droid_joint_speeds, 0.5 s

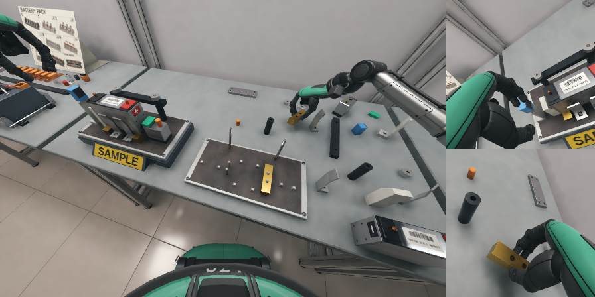R joints 63 56 -50 84 84 -63 -22, 596 -294 62, 0 -1 -100, 78 63 0, 19, tips 15 30 124, 23 64 125, 6 64 126, -10 42 56, -22 42 51. L joints 72 82 -35 97 88 -83 3, 494 437 274, 0 0 -100, -98 17 1, 36, tips 15 -21 124, 24 -72 125, 7 -72 126, -10 -40 66, -22 -39 59. Torso joints 241. Base. Head 0 45. Camera 136 0 436, 61 0 -79, 0 -100 0

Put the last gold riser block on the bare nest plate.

[0.11, 0.11, 0.01, 0.43, 0.07, -0.17, 0.19, 0.96, 0.000, 0.000, 0.000, 0.000, 0.000, 0.000, 0.000, 0.000, 0.000, 0.000, 0.000, 0.000, 0.000, 0.000, 0.000, 0.00, 0.00, 0.00, 0.00, 0.00, 0.00, 0.00, 0.62, 0.000, 0.000, 0.000, 0.000, 0.000, 0.000, 0.000, 0.000, 0.000, 0.000, 0.000, 0.000, 0.000, 0.000, 0.000, -0.001, 0.000, 0.000, 0.000, 0.00, 0.00]
